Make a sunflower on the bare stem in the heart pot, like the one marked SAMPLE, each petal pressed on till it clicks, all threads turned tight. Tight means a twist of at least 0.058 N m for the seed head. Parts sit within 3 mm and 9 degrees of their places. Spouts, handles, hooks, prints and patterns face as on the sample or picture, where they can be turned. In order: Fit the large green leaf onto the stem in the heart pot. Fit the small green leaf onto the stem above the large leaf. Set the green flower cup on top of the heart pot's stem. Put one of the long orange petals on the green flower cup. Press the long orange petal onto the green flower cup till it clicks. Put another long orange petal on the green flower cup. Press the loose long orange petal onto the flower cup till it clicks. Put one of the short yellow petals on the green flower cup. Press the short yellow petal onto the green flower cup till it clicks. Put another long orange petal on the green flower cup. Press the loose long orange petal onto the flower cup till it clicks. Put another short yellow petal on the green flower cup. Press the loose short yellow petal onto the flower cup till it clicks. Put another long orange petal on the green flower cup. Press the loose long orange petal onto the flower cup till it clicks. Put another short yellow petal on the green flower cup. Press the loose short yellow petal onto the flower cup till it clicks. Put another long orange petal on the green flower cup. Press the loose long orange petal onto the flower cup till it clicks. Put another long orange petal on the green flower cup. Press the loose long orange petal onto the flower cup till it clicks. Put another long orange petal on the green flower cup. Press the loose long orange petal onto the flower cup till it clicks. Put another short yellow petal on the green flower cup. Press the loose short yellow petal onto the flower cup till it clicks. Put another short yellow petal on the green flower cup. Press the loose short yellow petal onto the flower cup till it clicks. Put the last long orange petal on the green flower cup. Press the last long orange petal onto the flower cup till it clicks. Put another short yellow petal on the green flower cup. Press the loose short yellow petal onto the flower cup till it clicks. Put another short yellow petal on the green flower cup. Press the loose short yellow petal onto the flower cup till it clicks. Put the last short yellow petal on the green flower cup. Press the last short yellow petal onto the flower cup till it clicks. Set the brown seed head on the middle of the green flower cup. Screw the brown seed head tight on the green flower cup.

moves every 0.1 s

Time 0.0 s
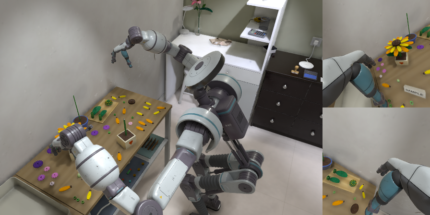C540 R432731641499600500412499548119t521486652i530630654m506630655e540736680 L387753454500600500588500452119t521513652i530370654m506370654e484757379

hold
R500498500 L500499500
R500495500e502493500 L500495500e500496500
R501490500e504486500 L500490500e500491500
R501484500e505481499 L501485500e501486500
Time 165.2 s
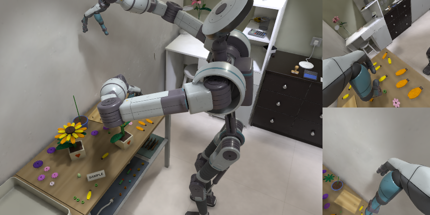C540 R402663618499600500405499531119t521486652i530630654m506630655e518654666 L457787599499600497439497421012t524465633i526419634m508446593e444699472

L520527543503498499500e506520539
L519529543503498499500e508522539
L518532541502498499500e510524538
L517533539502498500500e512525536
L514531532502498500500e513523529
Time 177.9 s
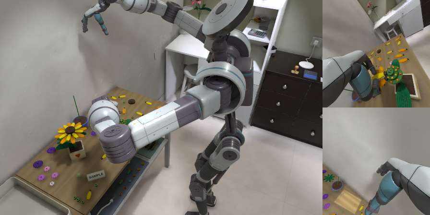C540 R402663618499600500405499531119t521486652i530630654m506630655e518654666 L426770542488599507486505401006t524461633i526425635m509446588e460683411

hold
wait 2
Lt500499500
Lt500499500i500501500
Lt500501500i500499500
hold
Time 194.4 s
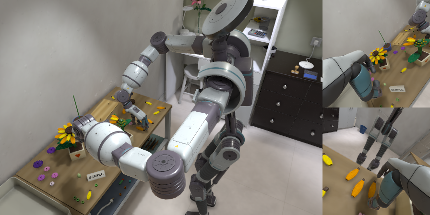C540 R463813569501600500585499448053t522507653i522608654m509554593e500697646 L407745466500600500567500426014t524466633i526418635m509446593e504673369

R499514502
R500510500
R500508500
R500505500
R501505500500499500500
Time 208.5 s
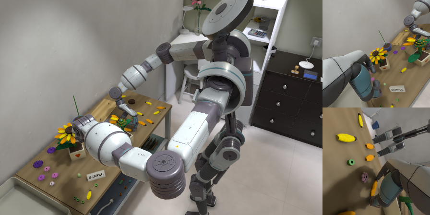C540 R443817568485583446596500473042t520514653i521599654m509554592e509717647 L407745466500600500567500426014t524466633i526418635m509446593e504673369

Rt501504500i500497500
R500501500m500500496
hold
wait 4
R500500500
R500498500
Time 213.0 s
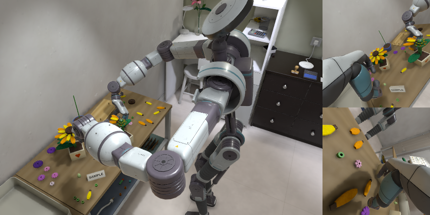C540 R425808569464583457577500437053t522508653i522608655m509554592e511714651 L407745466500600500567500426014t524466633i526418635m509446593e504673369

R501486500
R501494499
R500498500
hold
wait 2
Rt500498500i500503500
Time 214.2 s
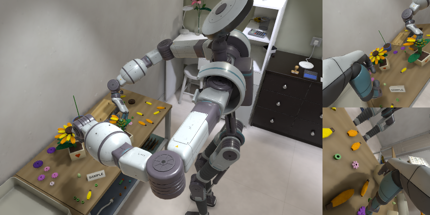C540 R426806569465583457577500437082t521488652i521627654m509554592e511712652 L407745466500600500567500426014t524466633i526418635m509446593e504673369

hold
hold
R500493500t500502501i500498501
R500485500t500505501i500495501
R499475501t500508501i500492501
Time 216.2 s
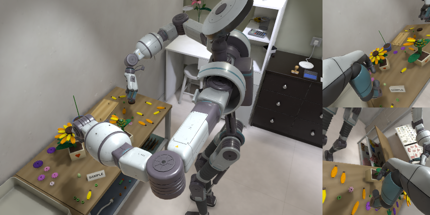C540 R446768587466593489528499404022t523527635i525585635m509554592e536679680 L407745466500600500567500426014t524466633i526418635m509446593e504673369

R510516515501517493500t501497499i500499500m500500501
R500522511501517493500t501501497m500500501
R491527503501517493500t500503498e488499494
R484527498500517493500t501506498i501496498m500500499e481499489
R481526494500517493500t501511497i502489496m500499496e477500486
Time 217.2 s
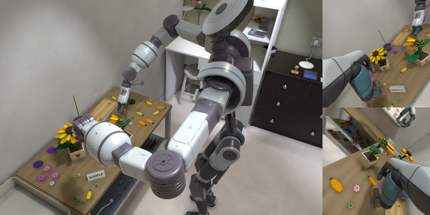C540 R435794585489599502464498407017t524532633i526584635m509554592e521678670 L407745466500600500567500426014t524466633i526418635m509446593e504673369

R482522484498518495500
R482521484497518495500
R484521483497517495500
R485521483497516496500
R485520482498510498500
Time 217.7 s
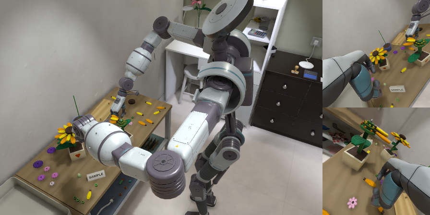C540 R426805576499600498437498422017t524532633i525584635m509554592e505675655 L407745466500600500567500426014t524466633i526418635m509446593e504673369

R487519481
R491517484
R493510489
R496505494
hold
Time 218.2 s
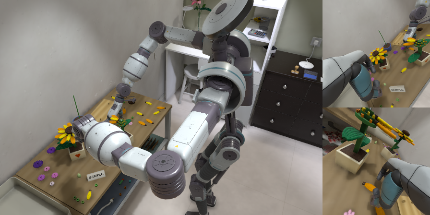C540 R422811569499600498437497423017t524532633i525584635m509554592e499680647 L407745466500600500567500426014t524466633i526418635m509446593e504673369

hold
hold
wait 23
R500504500
R499508500
R499515499
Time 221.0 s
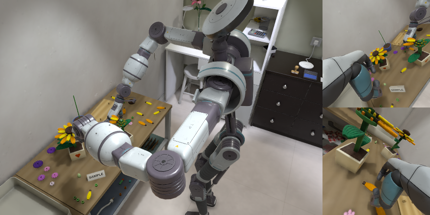C540 R422812569499600498437497423017t524532633i525584635m509554592e499681647 L407745466500600500567500426014t524466633i526418635m509446593e504673369

R499519499
R499519500
R500515500
R499510500
R500509500
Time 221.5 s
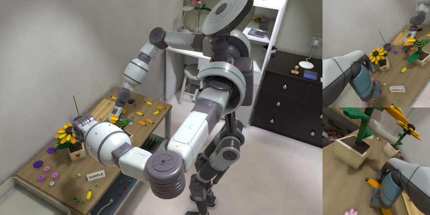C540 R421821569499600498437497423017t524532633i525584635m509554592e499690646 L407745466500600500567500426014t524466633i526418635m509446593e504673369

R500505500
hold
hold
Ri500501501
Rt500502501i500499501
Rt500505501i500496501
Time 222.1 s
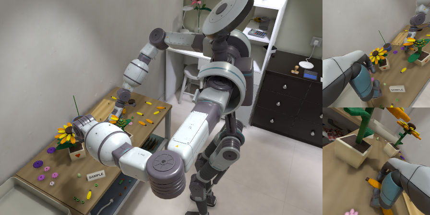C540 R421821569498600498437497423016t524532633i526584635m509554592e499690646 L407746466500600500567500426014t524466633i526418635m509446593e504673369

Rt500505500
Ri500495500
Ri500495500
Rt500497500i500500501
Rt500498500i500501500m500500499
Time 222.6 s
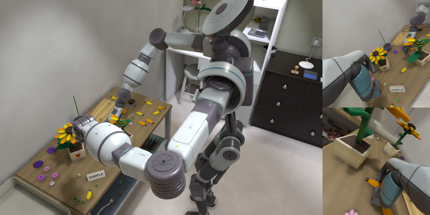C540 R421821569498600498437497423011t524535633i526579635m509554592e499691646 L407746466500600500567500426014t524466633i526418635m509446593e504673369

Ri500501500m500500497
R501502501t500501500i500499500
Rm500500497
hold
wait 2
R501499501
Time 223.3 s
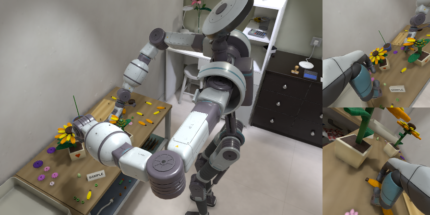C540 R421821569498600498437497423011t524535633i526579635m509554588e499690646 L407745466500600500567500426014t524466633i526418635m509446593e504673369

R501496501
R500491500i500499500
R500487500
R500482499i500498500
R500480500t500501500
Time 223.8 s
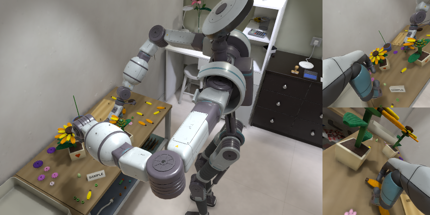C540 R422816569498600498437497423011t524535633i526579635m509554588e498685646 L407745466500600500567500426014t524466633i526418635m509446593e504673369

R500483500
R500490500t500502500
R500496500
hold
hold
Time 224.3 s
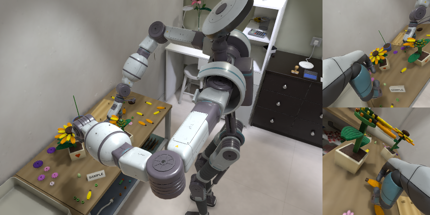C540 R421811569498600498437497423010t524536633i526578635m509554588e498679646 L407745466500600500567500426014t524466633i526418635m509446593e504673369

hold
R497495501500497500500e507509508
R493489503500494500500e513518515
R489483507500491500500e517523518
R486476510500488501500e517522517
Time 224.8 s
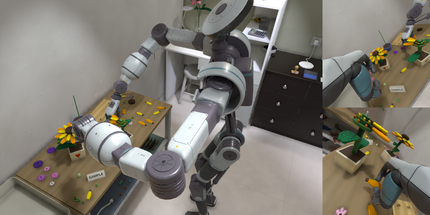C540 R418805571498600498445498417010t524536633i526578635m509554588e502685651 L407745466500600500567500426014t524466633i526418635m509446593e504673369

R486465512500485501500e514516514
R487458511500482500500e509507509
R492454509500480500500e505498505
R499454506500480500500e503491504
R507453501500480500500e502486504
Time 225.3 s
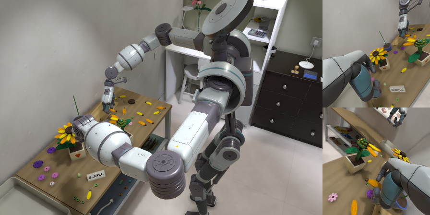C540 R414782576497600498476497403010t524536633i526578635m509554588e507687656 L407745466500600500567500426014t524466633i526418635m509446593e504673369

R513455496500480500500e500483503
R518458489500480500500
R521462481500480500500
R519468471500480500500
R515473463500480499500
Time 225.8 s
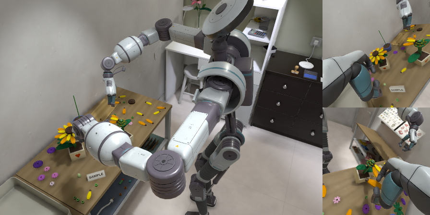C540 R424762567496600497513497401010t524536633i526578635m509554588e506679657 L407745466500600500567500426014t524466633i526418635m509446593e504673369

R508482456500480499500
R501490452500480500500
R495498451500480500500
R491503452500480500500
R492509453500480500500
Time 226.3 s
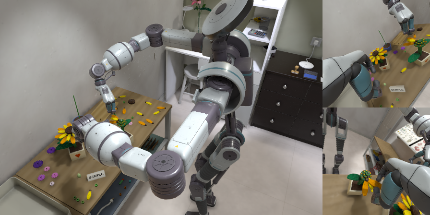C540 R422759542498600495548497412010t524536633i526578635m509554588e492680637 L407745466500600500567500426014t524466633i526418635m509446593e504673369

R496514455499481500500
R505517463499483501500
R511516473500486501500
R512513486500490501500
R508511494
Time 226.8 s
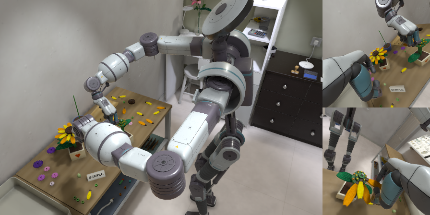C540 R426767527498600494569497428010t524536633i526578635m509554588e483686619 L407745466500600500567500426014t524466633i526418635m509446593e504673369

R503507499500499500500
R501504499
R500502498
R501502498
R501502499
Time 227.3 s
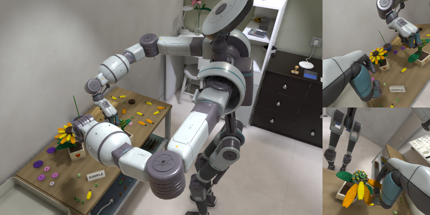C540 R426769526498600494569497428010t524536633i526578635m509554588e483688618 L407746466500600500567500426014t524466633i526418635m509446593e504673369

hold
hold
hold
hold
R500502497
R500504495
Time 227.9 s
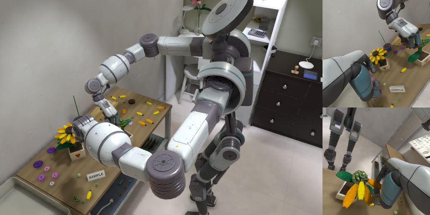C540 R426769526498600494569497428010t524536633i526578635m509554588e483688618 L407745466500600500567500426014t524466633i526418635m509446593e504673369

R500505494
R500505495
R500505496
R500505498
R500504500
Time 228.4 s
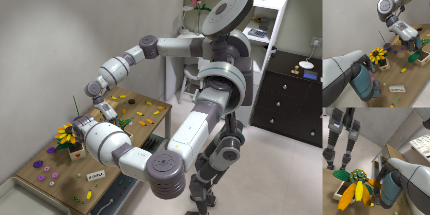C540 R426772523498600494569497428010t524536633i526578635m509554588e483690616 L407745466500600500567500426014t524466633i526418635m509446593e504673369

R500504500
hold
R500501500
hold
hold
R501500499
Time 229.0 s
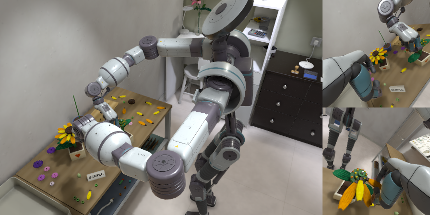C540 R426773523498600494569497428010t524536633i526578635m509554588e483690616 L407745466500600500567500426014t524466633i526418635m509446593e504673369

R502500499
R502500499
R502500499500500501500
R501501499499500501500
R501501500499500501500
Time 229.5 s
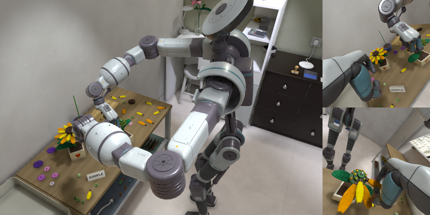C540 R427773523497600494569497428010t524536633i526578635m509554588e483690617 L407745466500600500567500426014t524466633i526418635m509446593e504673369

R501501501499500501500
R500500501499500501500
R499500500499500501500
R499500499499500501500
R500500499499500501500
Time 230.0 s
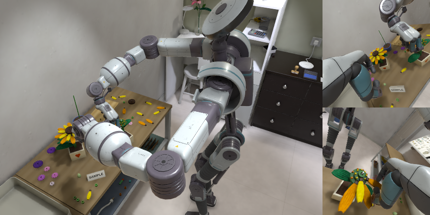C540 R427773523496600492569497428010t524536633i526578635m509554588e484691618 L407745466500600500567500426014t524466633i526418635m509446593e504673369

R501500500499500501500
hold
hold
hold
hold
Rt499500500i500499500
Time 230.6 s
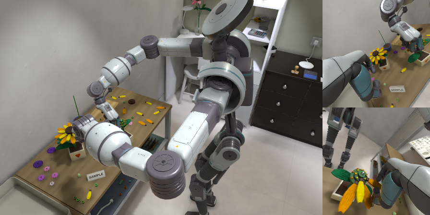C540 R427773523495599491569497428010t524536633i526578635m509554588e484691619 L407745466500600500567500426014t524466633i526418635m509446593e504673369

Rt500499500i500501500
hold
Rt501498500i500502500
Rt500498500i500502500
Rt500496500i499504500
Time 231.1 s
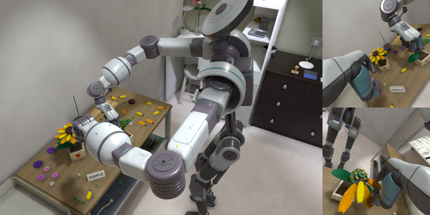C540 R427773523495599491569497428013t524534633i526580635m509554588e484691619 L407745466500600500567500426014t524466633i526418635m509446593e504673369

Rt500497500i499505500m500500502
Rt500499500m500500503
Rm500500503
R500497500m500500503
R500492500
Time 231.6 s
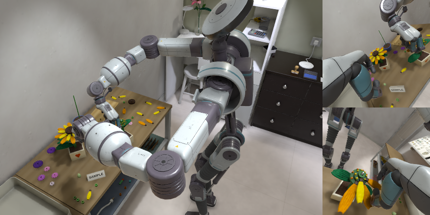C540 R427773523495599491569497428017t524532633i525585636m509554592e484691619 L407746466500600500567500426014t524466633i526418635m509446593e504673369

R500487500
R500486500e499489502
R500489500e499491501
Re500496500
hold
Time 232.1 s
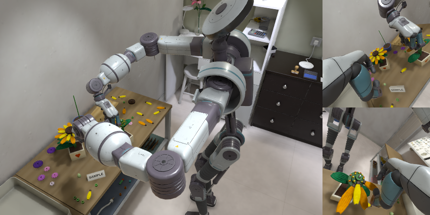C540 R427767523495599491569497428017t524532633i525585636m509554593e484687620 L407745466500600500567500426014t524466633i526418635m509446593e504673369

hold
hold
R500499503501499500500t501496500i500503500
R500498505t500493500i499506500
R500498507502499501500t500490504i499509504
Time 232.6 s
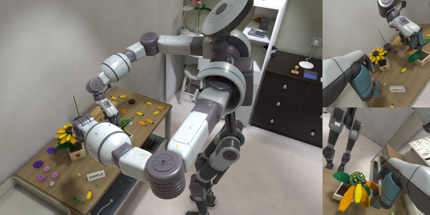C540 R427767524495600492570498428024t524527634i525589636m509554593e484686620 L407745466500600500567500426014t524466633i526418635m509446593e504673369

R500498509503499501500t496489510i498510509
R499497509504499501500t498492511i498508510
R499497508504499500500t496496507i498505506
R500499505t498500502
Rt499500500
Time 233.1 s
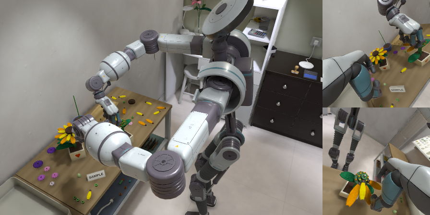C540 R427766528494600497571502430038t520518645i522599646m509554593e484683621 L407745466500600500567500426014t524466633i526418635m509446593e504673369

Rt501499500
Rt502498500
R500499504501500501500
R500498507503500501500
R500497509503499501500
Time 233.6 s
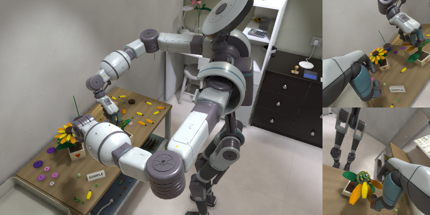C540 R427766530493600500571505430040t522517645i522599646m509554593e484682621 L407745466500600500567500426014t524466633i526418635m509446593e504673369

R500497508503499500500
R500498509503499500500
R499498508504499501500
R499498509504499501500
R500498508503499501500
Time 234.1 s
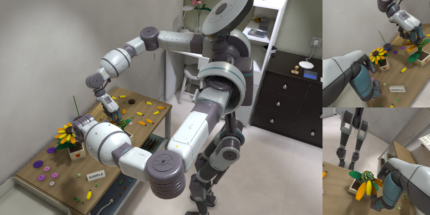C540 R427764535492599506572510432040t522517645i522599646m509554593e484679622 L407745466500600500567500426014t524466633i526418635m509446593e504673369

R500501507503499500500
R500504506502499500500
R500507503
R500510501
R501510499
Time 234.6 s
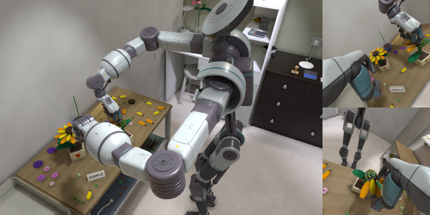C540 R427768537491599508573511433040t522517645i522599646m509554593e484679622 L407746466500600500567500426014t524466633i526418635m509446593e504673369

R501508499
R501508499
R501510500i500501501
R500509501
hold
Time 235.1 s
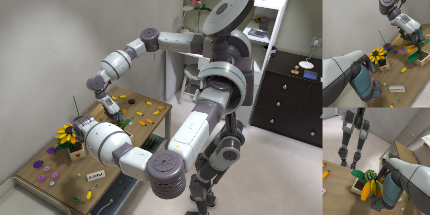C540 R427769536492599507573510432038t522517645i522597645m509554593e484681622 L407746466500600500567500426014t524466633i526418635m509446593e504673369

R499507501502500501500i499504502
hold
Ri499504503
R500506501i499505503
R500507501
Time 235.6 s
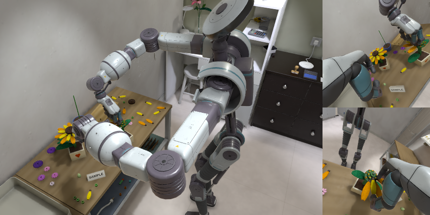C540 R427769537492599507573510432039t522517645i522597647m509554593e484681621 L407745466500600500567500426014t524466633i526418635m509446593e504673369

R500508500
Ri499505501
Ri499506501
hold
hold
Ri499506501
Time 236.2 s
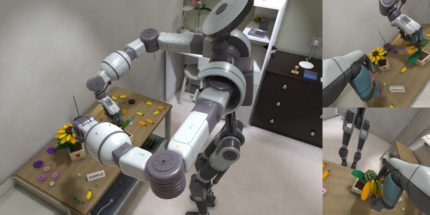C540 R427770537492599507573510432039t522517645i522598647m509554593e484681621 L407745466500600500567500426014t524466633i526418635m509446593e504673369

Ri499507501
hold
Ri499507501
R500503500
R500498500
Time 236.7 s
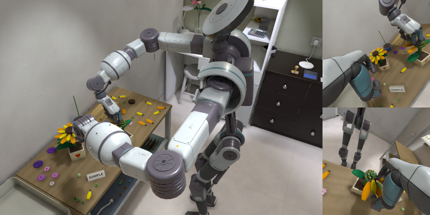C540 R427769537493599507573510432039t522517645i522598646m509554593e484681621 L407746466500600500567500426014t524466633i526418635m509446593e504673369

R500488500
R500480500i499506501
R500479500i500498499
R501486500i501495499
R501494500i501495499
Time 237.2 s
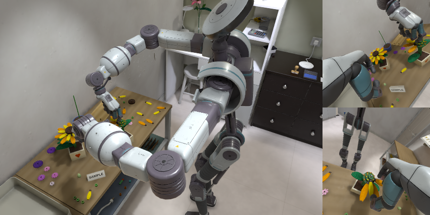C540 R428761537491599508573512433041t522517645i521603647m509554593e484676623 L407745466500600500567500426014t524466633i526418635m509446593e504673369

Ri500497500
hold
Ri500499500
hold
hold
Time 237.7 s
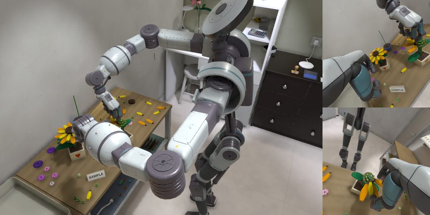C540 R427761537491599508573512433040t522517645i522599647m509554593e484675623 L407745466500600500567500426014t524466633i526418635m509446593e504673369

R499504500500498500500
R498508499500496500500
R497512498500494500500
R497514498500494500500
R498514499500496500500
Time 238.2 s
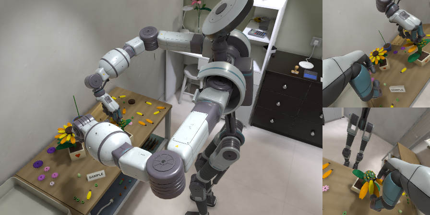C540 R426765536491599507578512438040t522517645i522599647m509554593e483678620 L407745466500600500567500426014t524466633i526418635m509446593e504673369

R499512500500498500500
R501508499
R503507498
R503508498
R502510499
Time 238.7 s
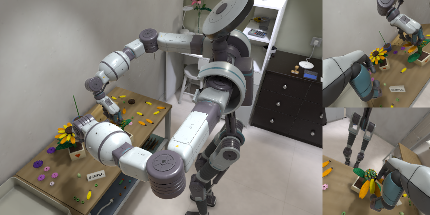C540 R427768535491599507579512439038t522517645i522596645m509554593e483681618 L407745466500600500567500426014t524466633i526418635m509446593e504673369

R501509500i499504501
Ri499506502
Ri499507502
Ri499508503
Ri498509503
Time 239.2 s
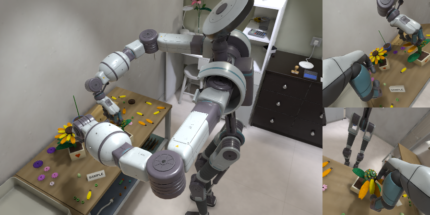C540 R427769535492599506579510439038t522516645i523595645m509554593e483681618 L407746466500600500567500426014t524466633i526418635m509446593e504673369

R501503501i498510503
R501497501i498511503
R501488500i498511502
R500479500
R499478500i500498499
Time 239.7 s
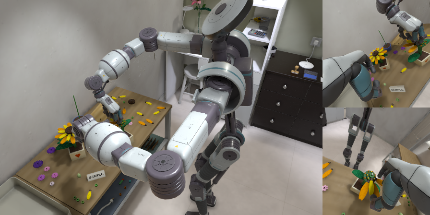C540 R427764535491599507579512440043t522516645i521606648m509554593e483678620 L406745466500600500567500426014t524466633i526418635m509446593e504673369

R500485500i501494499
R501495500i501494499
hold
hold
Ri500499500
